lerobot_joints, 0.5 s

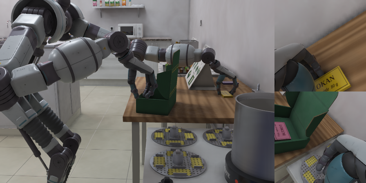R joints 24 63 8 131 64 -72 10, 557 -363 195, 1 0 -100, 91 41 1, 21, tips 21 37 153, 30 78 154, 6 79 154. L joints 92 11 -44 38 30 -55 21, 1062 163 70, 2 0 -100, -100 -2 -2, 52, tips 21 -14 153, 30 -87 155, 6 -87 155. Torso joints 427. Base. Camera 596 -1488 492, -5 97 -25, 100 5 -1
{"right_j1.pos": 23.5, "right_j2.pos": 62.7, "right_j3.pos": 7.9, "right_j4.pos": 130.6, "right_j5.pos": 64.0, "right_j6.pos": -72.5, "right_j7.pos": 9.8, "right_grip.pos": 17, "right_thumb_x.pos": 20.9, "right_thumb_y.pos": 37.2, "right_thumb_z.pos": 153.0, "right_index_x.pos": 29.7, "right_index_y.pos": 78.1, "right_index_z.pos": 154.3, "right_middle_x.pos": 6.2, "right_middle_y.pos": 78.6, "right_middle_z.pos": 153.9, "left_j1.pos": 91.5, "left_j2.pos": 10.8, "left_j3.pos": -43.7, "left_j4.pos": 37.9, "left_j5.pos": 30.0, "left_j6.pos": -54.7, "left_j7.pos": 20.8, "left_grip.pos": 44, "left_thumb_x.pos": 21.0, "left_thumb_y.pos": -13.9, "left_thumb_z.pos": 152.9, "left_index_x.pos": 29.8, "left_index_y.pos": -86.7, "left_index_z.pos": 154.5, "left_middle_x.pos": 5.6, "left_middle_y.pos": -86.7, "left_middle_z.pos": 154.9, "t1.pos": 427.4, "forward.pos": 0.0, "left.pos": 0.0, "turn_left.pos": 0.0}

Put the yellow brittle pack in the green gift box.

{"right_j1.pos": 23.8, "right_j2.pos": 62.7, "right_j3.pos": 7.6, "right_j4.pos": 130.5, "right_j5.pos": 64.0, "right_j6.pos": -72.5, "right_j7.pos": 9.9, "right_grip.pos": 17, "right_thumb_x.pos": 21.1, "right_thumb_y.pos": 37.7, "right_thumb_z.pos": 152.9, "right_index_x.pos": 29.7, "right_index_y.pos": 77.8, "right_index_z.pos": 154.3, "right_middle_x.pos": 6.2, "right_middle_y.pos": 78.1, "right_middle_z.pos": 153.9, "left_j1.pos": 91.2, "left_j2.pos": 10.8, "left_j3.pos": -43.8, "left_j4.pos": 37.8, "left_j5.pos": 29.6, "left_j6.pos": -53.9, "left_j7.pos": 21.1, "left_grip.pos": 30, "left_thumb_x.pos": 22.0, "left_thumb_y.pos": -30.2, "left_thumb_z.pos": 152.0, "left_index_x.pos": 29.9, "left_index_y.pos": -79.5, "left_index_z.pos": 153.1, "left_middle_x.pos": 5.5, "left_middle_y.pos": -81.5, "left_middle_z.pos": 153.1, "t1.pos": 427.2, "forward.pos": 0.1, "left.pos": 0.0, "turn_left.pos": 0.0}
